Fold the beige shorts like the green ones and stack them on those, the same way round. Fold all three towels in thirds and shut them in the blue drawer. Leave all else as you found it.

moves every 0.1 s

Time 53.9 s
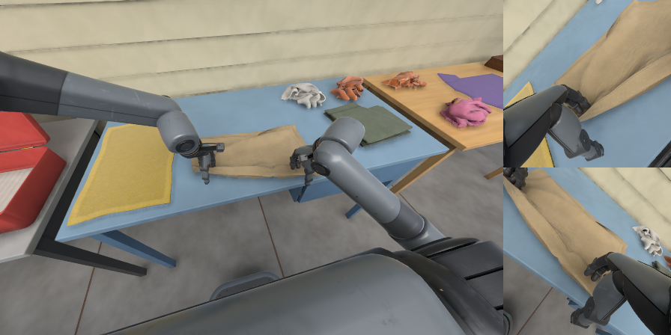C552 R540619339505598480474520594070t517503624i527590624m506590625r484590621e598609266 L460620340502597476506476403070t517497624i527411625m506410625r484410621e407512281 E486552

R500501491e436544486 L500500491
R500501491499500499500e442530490 L501499492
R500500491e443523490 L502500491500500501500
R500500490e441517490 L501500490
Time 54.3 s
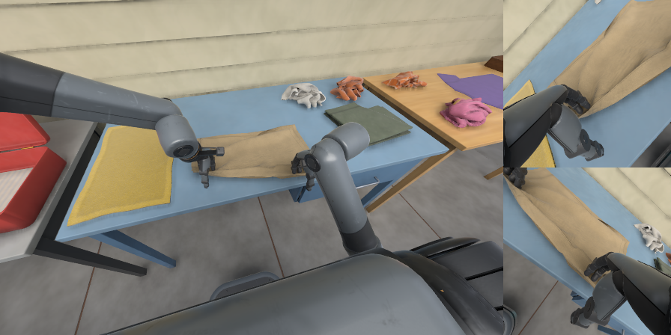C552 R541619335504598479475522594070t517503624i527590624m506590625r484590621e572624259 L460620337501597476506476403070t517497624i527411625m506410625r484410621e407511280 E486552

R500500493e460509495 L501500493
Re484503500
hold
hold
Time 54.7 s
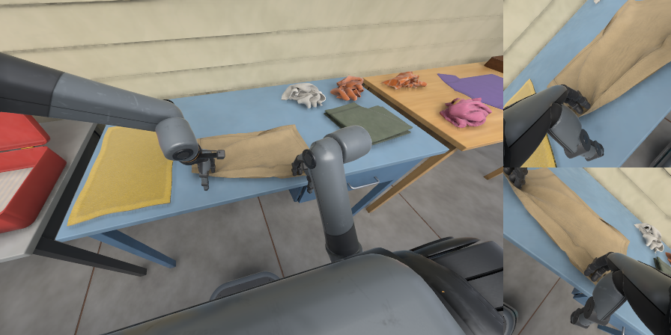C552 R541619333505598479475522594070t517503624i527590624m506590625r484590621e562626258 L461620335501597476506476403070t517497624i527411625m506410625r484410621e408510280 E486552

hold
hold
R499497501t500506500i499494500m500495500r500495500
hold
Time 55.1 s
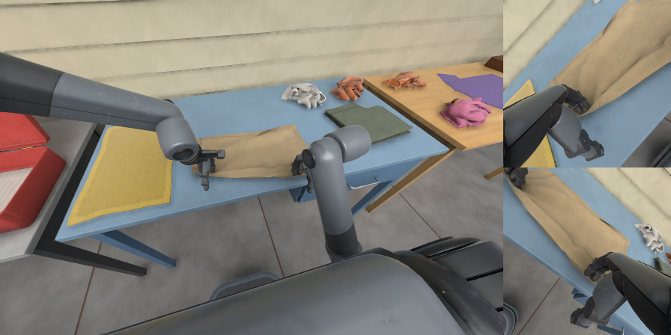C552 R541619333505598479475522594068t517504624i527589624m506589625r484589621e562626258 L461619335501597476506476403070t517497624i527411625m506410625r484410621e408510280 E486552

Ri499494500m500495500
Rt500505500i499495500m500495500r500495500
R500499500t500504500i499495500m500495500r500495500
Rt500504500i500495500m500495500r500495500
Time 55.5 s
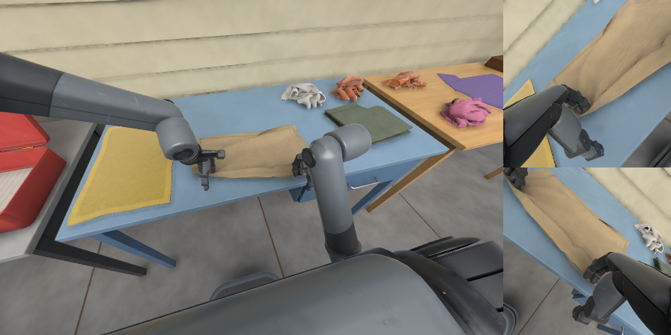C552 R541618333505598479475522594054t517511624i527581624m506582625r484582621e562626259 L461620335501597476506476403070t517497624i527411625m506410625r484410621e408510280 E486552

Rt500504500i500495500m500495500r500495500
Rt500504500i500495500m500495500r500495500
Rt500504500i500495500m500495500r500495500
Rt500504500i500496500m500495500r500495500
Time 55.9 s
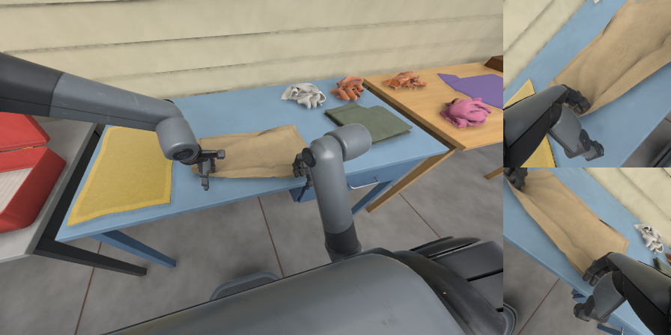C552 R541618333505598479475522594043t517515624i526575624m506576625r485577621e562626259 L461620335501597476506476403070t517497624i527411625m506410625r484410621e408510280 E486552

R500501500t500504500i500496500m500495500r500495500
R500502500t500504500i500496500m500495500r500495500
R500503499t500504500i500496500m500495500r500494500
R500503499t500504500i500496500m500495500r500495500
